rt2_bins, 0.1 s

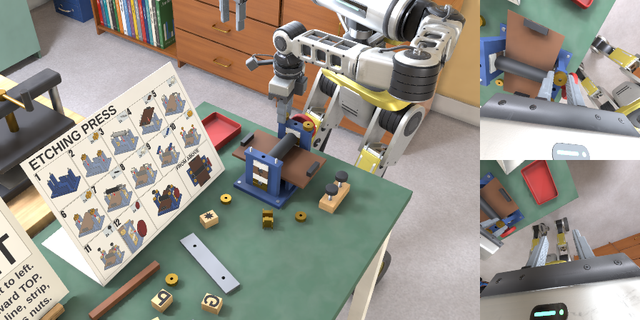R 335 -176 1122, 0 0 -100, -1 -100 0, 48. L 358 44 969, 0 -1 -100, -92 -39 0, 24. Base. Camera 1111 743 1761, -48 -55 -68, -75 66 0

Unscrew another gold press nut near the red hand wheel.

0 128 128 128 128 128 128 143 128 128 128 129 129 140 255 128 128 128
